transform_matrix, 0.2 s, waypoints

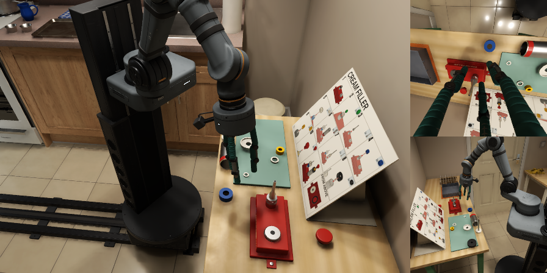R 558 -98 1005, 21 -4 -98, -96 16 -22, 56. Base. Camera 863 -567 1615, -51 55 -66, 75 66 -2
matrix: -0.165 -0.963 0.215 0.558 -0.986 0.159 -0.043 -0.098 0.007 -0.219 -0.976 1.005; gripper: 0.056
base: 0.000 0.000 0.000

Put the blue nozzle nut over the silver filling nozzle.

matrix: 0.002 -0.993 0.118 0.528 -1.000 -0.005 -0.026 -0.107 0.026 -0.118 -0.993 0.963
